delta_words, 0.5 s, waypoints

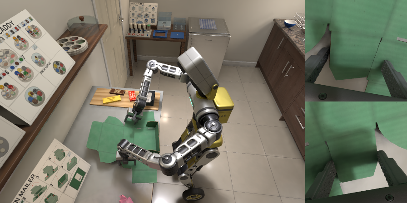R -170 1125 913, -43 90 -1, -90 -43 -1, 69. L -163 1139 579, 0 100 0, 100 0 3, 88. Base. Camera 1156, 0 71 71, 100 0 0

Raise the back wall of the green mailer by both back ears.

R down 8 away 2 tipleft 1 close 6 L left 2 down 7 tipaway 0 close 17 B500500500
